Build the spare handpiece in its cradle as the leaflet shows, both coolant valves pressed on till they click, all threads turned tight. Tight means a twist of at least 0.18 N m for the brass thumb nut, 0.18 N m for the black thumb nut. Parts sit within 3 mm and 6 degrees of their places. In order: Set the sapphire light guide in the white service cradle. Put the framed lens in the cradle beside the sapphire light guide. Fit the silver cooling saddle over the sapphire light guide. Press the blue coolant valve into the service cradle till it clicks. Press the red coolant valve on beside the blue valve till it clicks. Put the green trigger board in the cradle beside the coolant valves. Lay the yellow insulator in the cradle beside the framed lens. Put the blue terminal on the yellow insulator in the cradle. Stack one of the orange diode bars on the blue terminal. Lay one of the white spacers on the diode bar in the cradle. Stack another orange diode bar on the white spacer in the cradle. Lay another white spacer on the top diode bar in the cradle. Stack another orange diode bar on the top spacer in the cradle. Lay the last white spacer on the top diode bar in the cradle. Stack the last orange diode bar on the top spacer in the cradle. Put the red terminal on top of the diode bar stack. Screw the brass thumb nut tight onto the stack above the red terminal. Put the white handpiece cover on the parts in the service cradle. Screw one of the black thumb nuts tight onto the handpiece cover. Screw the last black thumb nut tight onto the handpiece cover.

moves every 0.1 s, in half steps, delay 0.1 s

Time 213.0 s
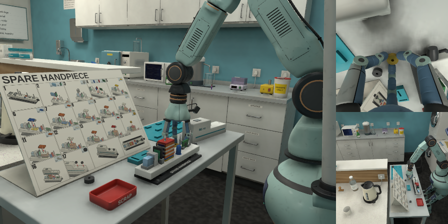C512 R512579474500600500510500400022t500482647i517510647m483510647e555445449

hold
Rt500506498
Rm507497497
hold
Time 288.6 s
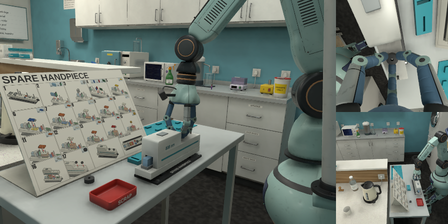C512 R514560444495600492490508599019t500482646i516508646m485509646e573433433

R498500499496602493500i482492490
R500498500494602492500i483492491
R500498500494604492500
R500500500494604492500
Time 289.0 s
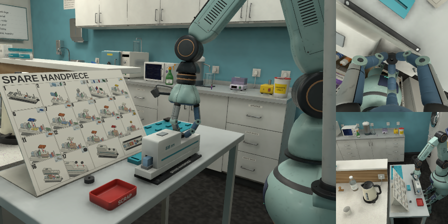C512 R514560444495600492562509578019t500482646i515509645m485508646e573433433

R500500500494604492500
R500498500496600493500t500510495i488493494m513493493
R500498500495590494500t500504499i496498499m505497498
R500498500495568494500t500499500i501500500m499501500
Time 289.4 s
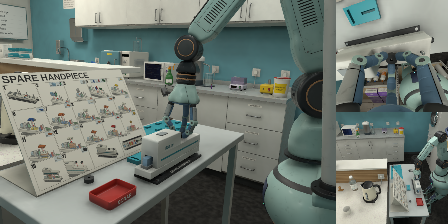C512 R514560444495600493599506513019t500482646i515509645m484508646e573433433

R499496502498514499500t500497500i503501500m498501499
R499494502503456503500m498501499
R501494502505420506500
R502496501504402507500
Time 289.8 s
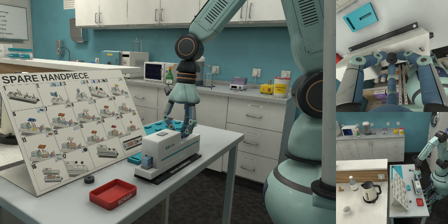C512 R514559444495600493598506517025t500479646i517510645m482510646e574432433

R502496501504398507500t500499500i501501500m499501500
R500498500506398508500i502501501
R500498500506398508500t500499501m499501501
R500500500506398508500t500499501
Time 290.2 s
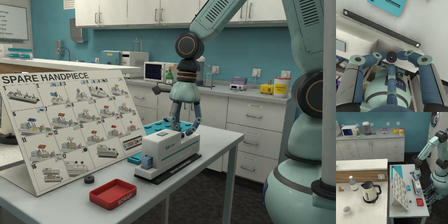C512 R514558444495600492559509580027t500478646i519511645m481511646e575432433

R500502500506398508500
R500502500504398507500
R500504500504398507500
R498506499506398508500t500506500i497498501m505497500
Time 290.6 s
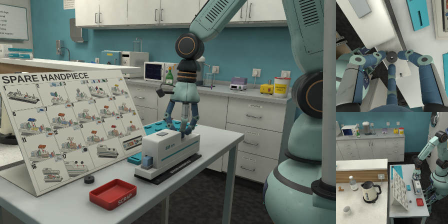C512 R514558444495600492496508600029t500477647i519511646m480511647e574432433

R499506498507410506500
R499506498505426506500i496498501
R500504500501456502500t500502498i498499498m503499498
Rt500506496i492496495m510496495
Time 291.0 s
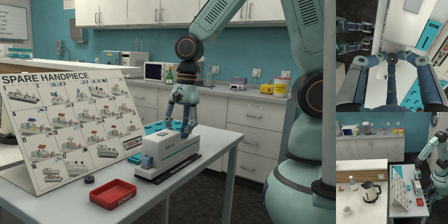C512 R514559444495600492431502573022t500482647i517510647m483509647e573433433

Rt500507496i491494494m511496494
hold
R498498499500506500500t500509496i489493494m513495493
R498498499498530499500m513495494
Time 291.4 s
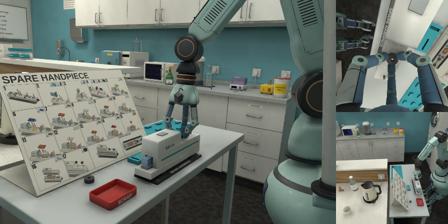C512 R514560444495600492430502571020t500482646i516510646m484508646e573433434

R498498499497558497500
R498498499495584494500t500510496i486492493m514494493
R498498499496598493500t500512495i484492492m516492492
R498498499494604492500t500513494i482491490m517491490
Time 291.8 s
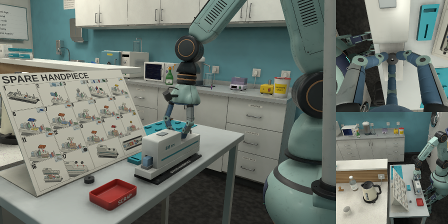C512 R514560444495600492462505592020t500483646i517509646m485508646e573433433

R498498501494606492500
R498498501494606492500
R498498501496604493500
R498498501496604493500
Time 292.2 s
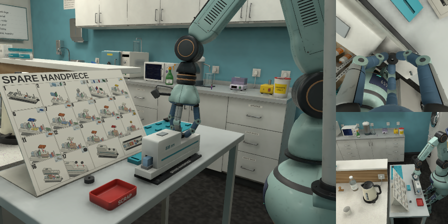C512 R514560444495600492537509592019t500483646i516508645m485508646e573433433

R498498501494604492500
R499498502494604492500
R499498502496604493500t500510495i487494494m513494493
R499498502495592494500t500503499i496498499m505498498
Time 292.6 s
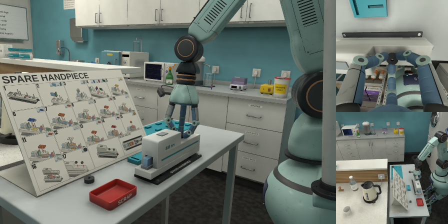C512 R514560443495600492591508540019t500483646i516508645m485508646e573433433

R499498502495570494500t500499500i501500500m499501500
R501494502498514499500t500497500i503501500m498501500
R501494502503456503500
R501494502505420506500
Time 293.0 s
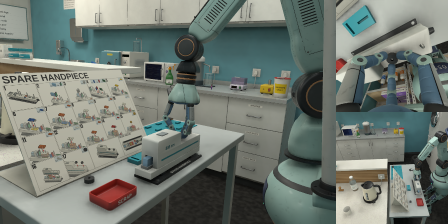C512 R514559444495600492600505497023t500481647i518509645m482509647e573433433

R501494502504404507500i499500500
R501496502506398508500t500498500i500500501m499501500
R500498500506398508500i500501501m499502500
R501498498506398508500i501502501m498502500
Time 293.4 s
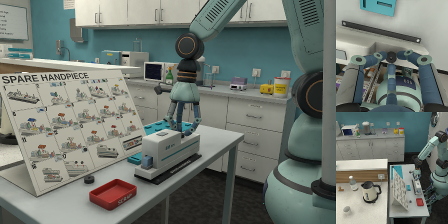C512 R514558444495600493574509567026t500479646i519510646m482510646e575432433

R500500500506396508500t500499500
R500502500505398506500
R500502500505398506500
R500504500506398508500
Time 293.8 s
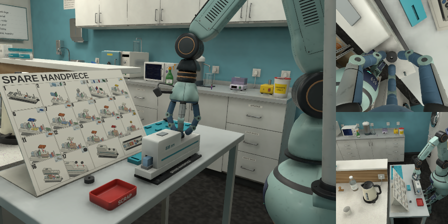C512 R514558444495600492505508600029t500478646i519511646m480511646e574432433

R500504500506400508500t500504500i496498500m504498500
R499506498504410507500
R499506498503432505500
R498504499500488500500i498499499m502499499
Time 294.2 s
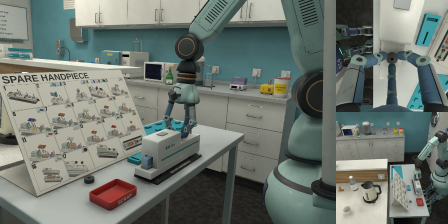C512 R514559444495600492445503583024t500480646i517510646m482510646e574432433

R500502500497544497500t500506497i491494495m508495495
R500500500495580494500t500512494i485490491m515492491
R500500500496596493500i485492492m514492493
R500500500496602493500i485492492m513492493
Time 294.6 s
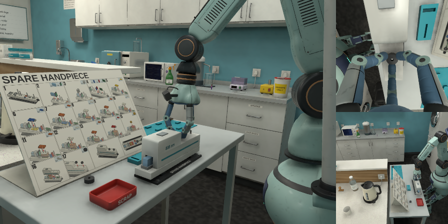C512 R514559444495600492472506596020t500482646i516509645m485509645e573433433

R500500500494602492500t500512494i483491490m515491492
R498500501494604492500
R499500502494604492500i483491491
R500500500496604493500t500513494i484491492m515493492
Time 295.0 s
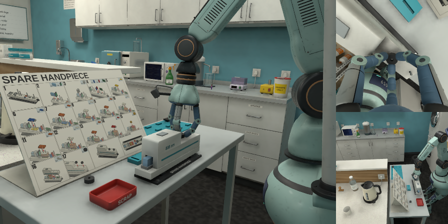C512 R514560444495600492546509588019t500482645i515509645m484508645e573433433

R500500500496604493500
R500500500494602492500
R500500500494600492500t500510496i488493494m512494494
R499500502494590492500t500503498i496498498m504498498
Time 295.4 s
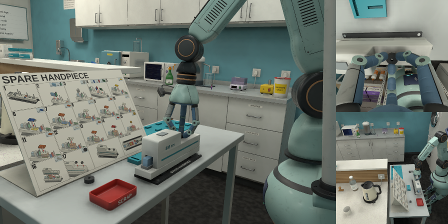C512 R514560444495600492595507531019t500482645i515509645m484508645e573433433

R500498500495570494500t500499500i501500500m499500500
R500496500500514500500t500498500i502501500m499501500
R501494502503456503500
R501494502505420506500
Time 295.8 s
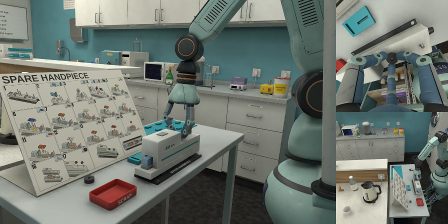C512 R514559444495600493600505502023t500480646i517510645m482509646e573433433

R499496502504404507500m500500499
R500496500504398507500
R502498501506396508500t500499500i502501501m499501500
R502498501506398508500t500498501m498502501
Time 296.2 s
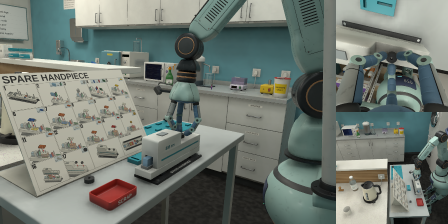C512 R514558444495600492573509567024t500480646i517510645m482509645e574432433

R500500500506398508500i503501501
R498502499506398508500t500498501i502501501
R500502500506396508500
R500504500504396507500
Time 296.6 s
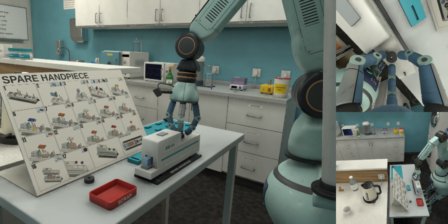C512 R514558444495600493506508600028t500478647i519511646m481511646e574432433

R501506498504398507500t500505500i496498500m503498500
R499506498505412506500
R498506499505426506500t500505500i496498500m504498500
R498504499503456503500t500503499i497498499m503499499
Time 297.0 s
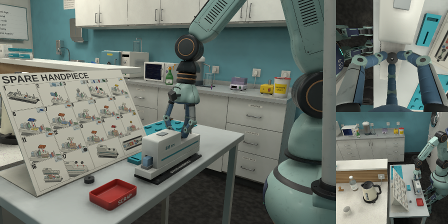C512 R514559444495600492439503579023t500481647i517510647m483509646e573433433

Rt500508496i491494495m509495495
Rt500513493i485491491m515492491
Rt500510495i488493493m512494494
R500498500500504500500i489493494m511495495
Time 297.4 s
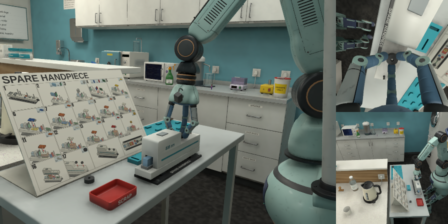C512 R514560444495600492430502571019t500482646i515509646m484508645e573433433

R499498502498530499500
R499500502497560497500
R500500500495582494500m512495494
R500500500494594492500t500511494i486492492m513494493
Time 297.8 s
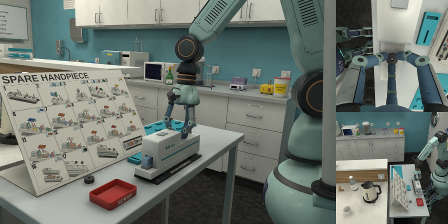C512 R514560444495600492455504589020t500482646i516509646m485508645e573433433

R500500500494602492500t500513494i484491491m515493492
R499498502494602492500t500514493i483491490m515492491
R499498502494602492500m515492492
R498500499494602492500i484492491
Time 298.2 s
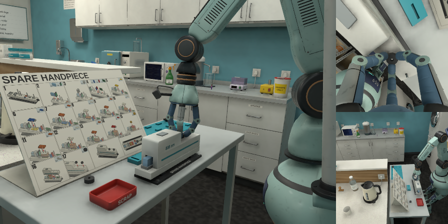C512 R514560444495600492528509595019t500482646i516508645m485508645e573433433

R500498500496602493500
R499498502496602493500
R499500502494602492500
R499498502494602492500t500510495i489493494m512494493
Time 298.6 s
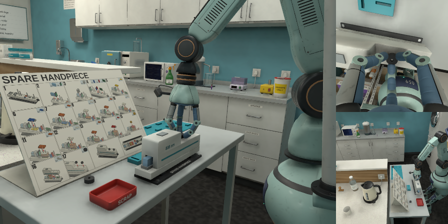C512 R514560444495600493587508548019t500482646i515509645m484508645e573433433

R500498500495590494500t500503499i496497499m505498498
R500498500495570494500t500499500i501500500m500501500
R501496502498512499500t500497500i503501500m498501500
R501494502503456503500i502501500
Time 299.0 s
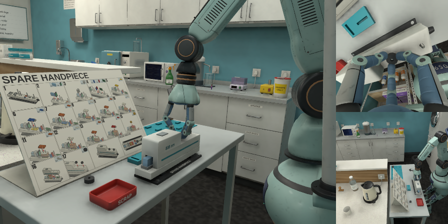C512 R514560444495600492600505494022t500480646i516509645m483509646e573433433

R502494501505420506500
R500496500504404507500
R499496502504398507500t500499500m500501500
R501496502506398508500i502501501
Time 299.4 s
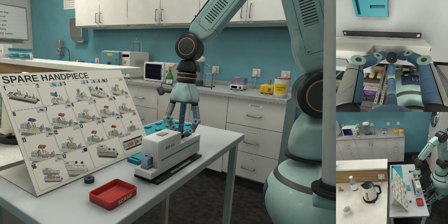C512 R514558444495600492585509552025t500479646i517510645m482509646e574432433

R502498501506398508500t500498501m499502501
R501500498506398508500
R498502499506396508500i501501501
R500504500506398508500m499501500
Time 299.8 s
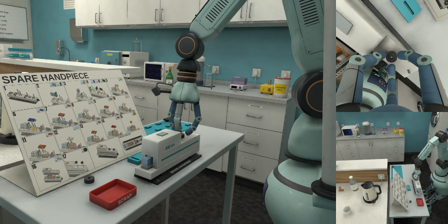C512 R514558444495600492533509594028t500477647i519511646m481510646e575432433

R500504500506398508500
R501504498505400506500t500506500i496498500m504498500
R499506498505410506500i495497500
R498506499505432506500
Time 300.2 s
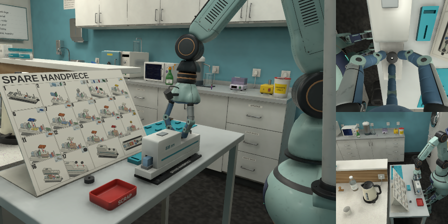C512 R514559444495600492451504587026t500479647i518511647m482510647e574432433

R500504500501488502500t500504498i496498498m503498498
R500502500497544497500t500509495i490494494m510495494
R500502500496580493500t500511494i487492492m513493493
R498500501494598492500t500512494i485492492m513492493
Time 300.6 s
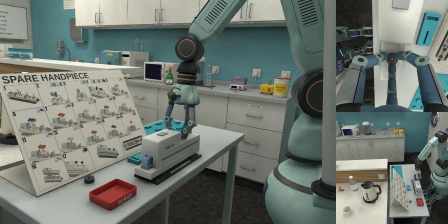C512 R514560444495600492454505589020t500482646i516509646m485509645e573433433

R499500502494602492500t500513494i483491491m514491493
R499500502494604492500t500514493i483491490m515491491
R500500500496602493500
R500500500496602493500t500515493
